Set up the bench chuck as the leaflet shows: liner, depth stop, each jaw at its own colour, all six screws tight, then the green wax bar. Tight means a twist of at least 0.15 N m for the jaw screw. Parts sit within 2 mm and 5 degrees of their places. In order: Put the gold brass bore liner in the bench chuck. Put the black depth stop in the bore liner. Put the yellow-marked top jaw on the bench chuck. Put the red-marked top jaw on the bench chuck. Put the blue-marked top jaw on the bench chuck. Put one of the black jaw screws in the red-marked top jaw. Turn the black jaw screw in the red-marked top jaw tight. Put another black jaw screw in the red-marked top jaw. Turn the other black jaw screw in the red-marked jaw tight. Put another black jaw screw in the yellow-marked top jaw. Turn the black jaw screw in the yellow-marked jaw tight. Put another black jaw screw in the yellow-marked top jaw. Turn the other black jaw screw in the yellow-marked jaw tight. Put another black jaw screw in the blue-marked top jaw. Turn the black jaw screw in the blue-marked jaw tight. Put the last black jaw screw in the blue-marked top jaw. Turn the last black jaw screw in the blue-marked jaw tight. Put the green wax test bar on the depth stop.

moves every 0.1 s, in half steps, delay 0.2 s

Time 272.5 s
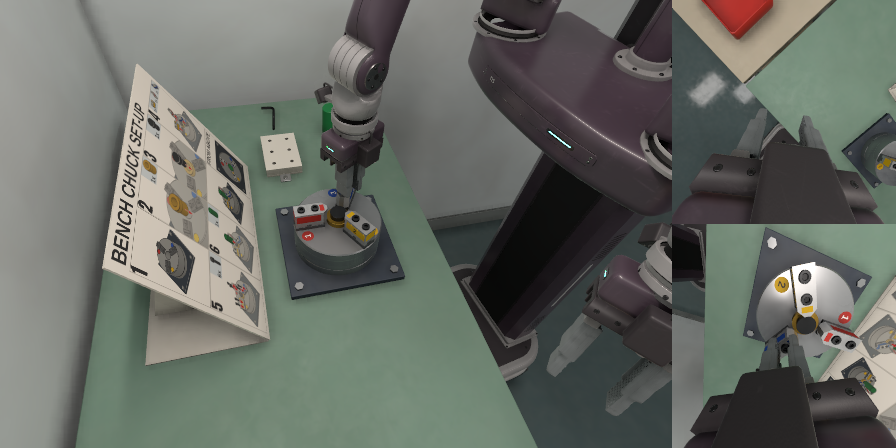C551 R514627372501600501421501438014e540508392 L570601280478594474422499563048e601485318

R492498500500612500500
R493498501500618500500
R492498503500620500500
R492498506500622500500
R493498507500622500500
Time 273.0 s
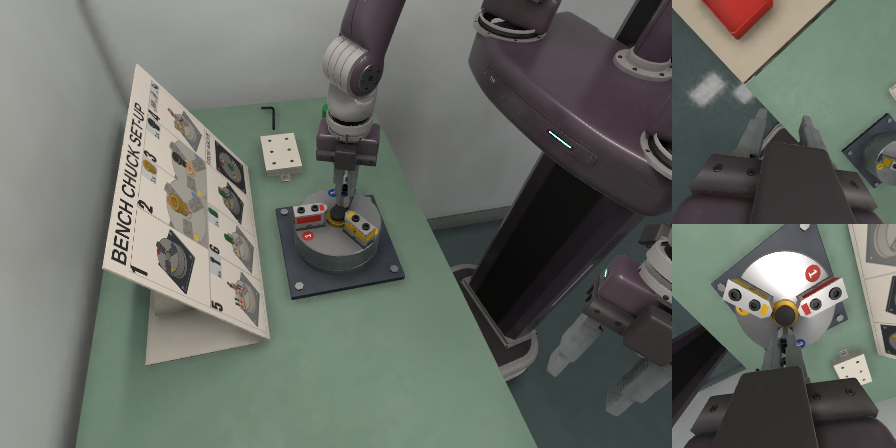C551 R512627371501600500406501534010e539509393 L570601280478594474422499563048e601485318

R494498509501622501500
R496498510501612501500
R499498507500572500500
R499498504
hold
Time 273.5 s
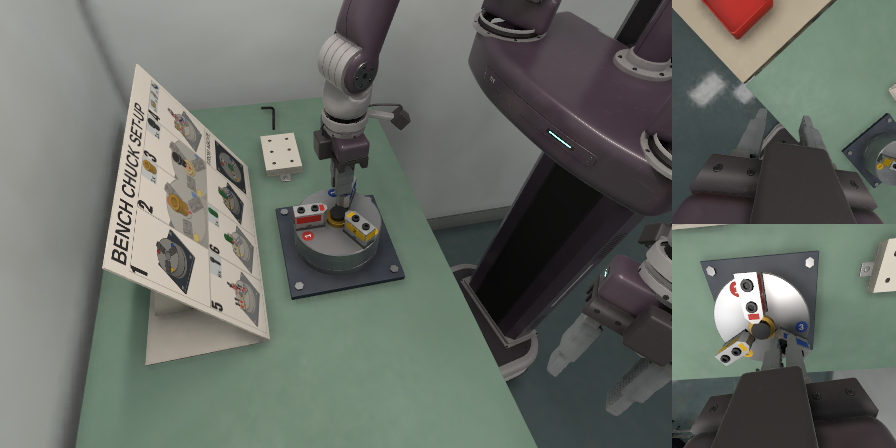C551 R511627373501600500473500596010e538509393 L570601280478594474422499563048e601485318

hold
R500498500499466501514
R503496497499430501505
R504496496500402500500
R508498494500386500500
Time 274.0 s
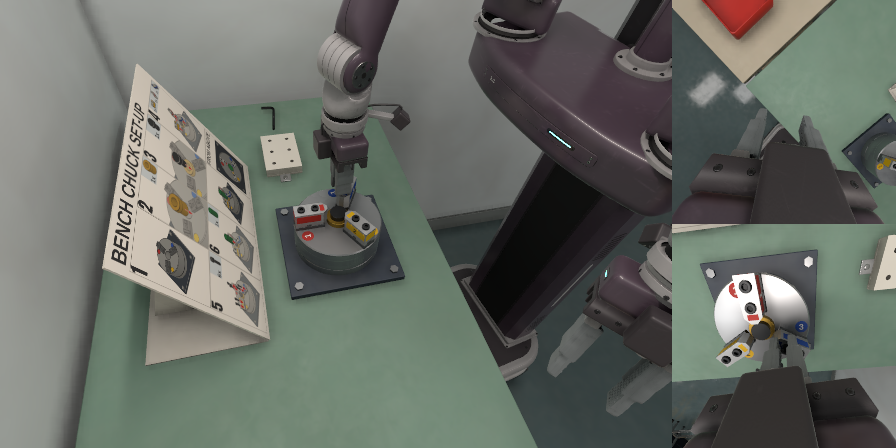C551 R511627373501600500462501593022e538509394 L570601280478594474422499563048e601485318

R510498496499382501500
R510498498499380501500
R510500501499380501500
R511500503500380500500
R510500504500380500500
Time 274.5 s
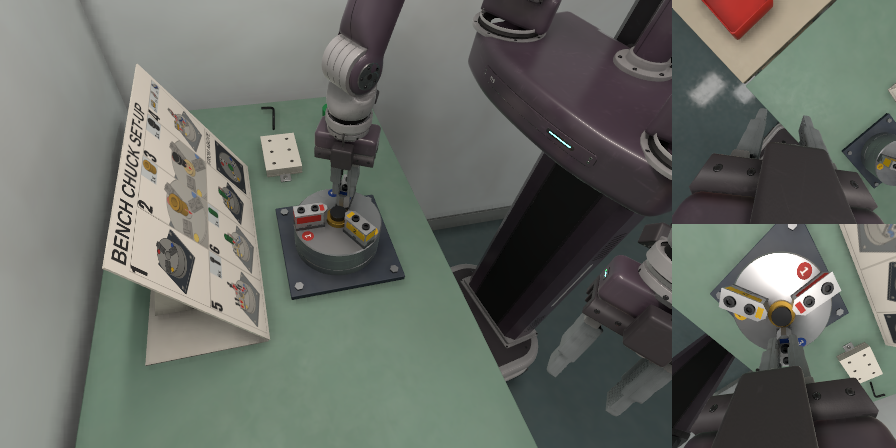C551 R513627371501600500400501501015e539509393 L570601280478594474422499563048e601485318

R509500506499386501500
R507500504499430501500
R503498503500476500500
R501498501500496500500
hold
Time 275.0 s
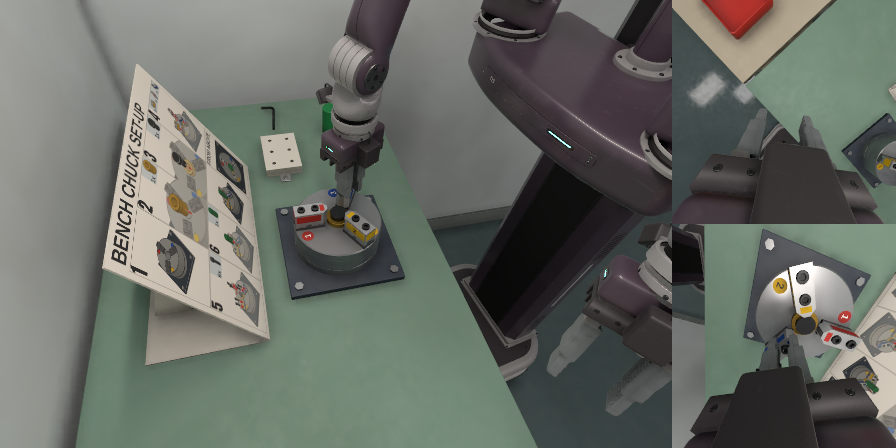C551 R515627372501600500427501432015e540508393 L570601280478594474422499563048e601485318

R501500501500506500484
R499498501500534500500
R496498499500566500500
R493498499501594501500
R492498500501612501500
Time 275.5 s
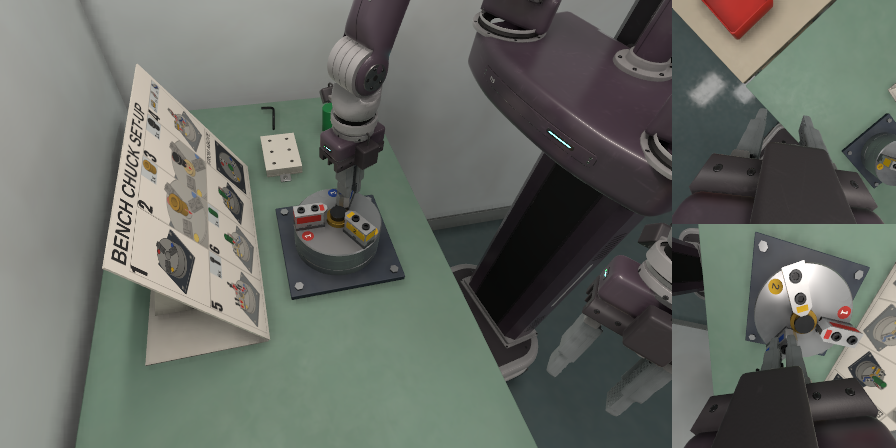C551 R514628371501600500417501445010e540509393 L570601280478594474422499563048e601485318

R490498502500618500500
R492498503499622501500
R492498506500620500500
R493498507500620500500
R494498509500622500500
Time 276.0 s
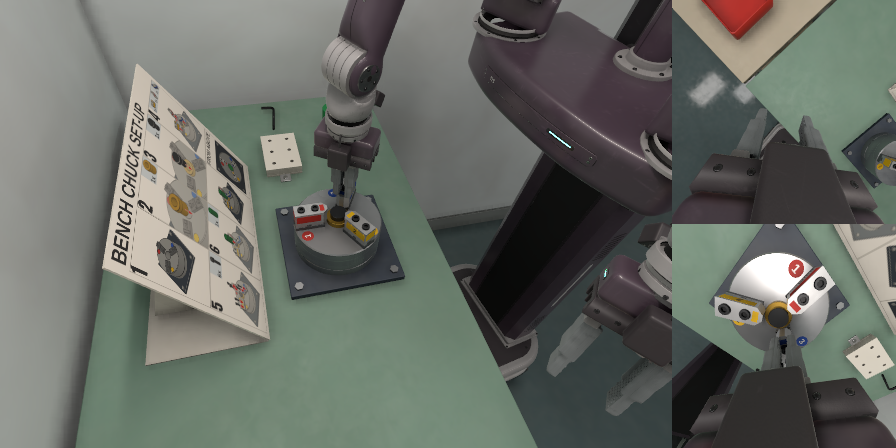C551 R512628371501600500411501545010e539509392 L570601280478594474422499563048e601485318

R496498510500614500500
R499498507500572500500
hold
hold
hold
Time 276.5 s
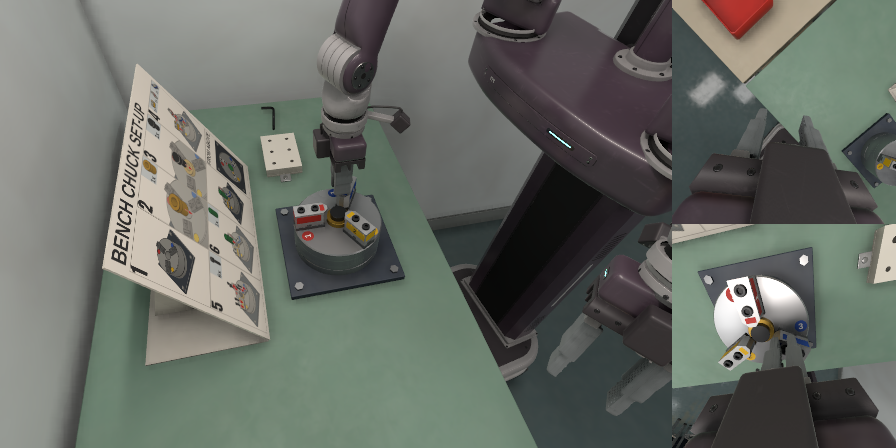C551 R511628373501600500478500597010e538509394 L570601280478594474422499563048e601485318

R501496499500466500515
R503496497500430500505
R506496497499404501500
R507498496499390501500
R510498496501382501500
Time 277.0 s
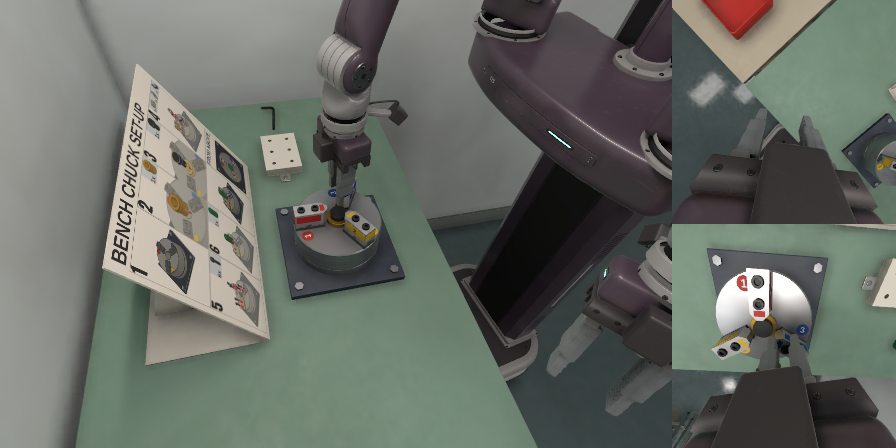C551 R511627372501600500438501578015e538509393 L570601280478594474422499563048e601485318

R511500497501380501500
R511500500500378500500
R511500503500380500500
R510500504500378500500
R509500506500388500500
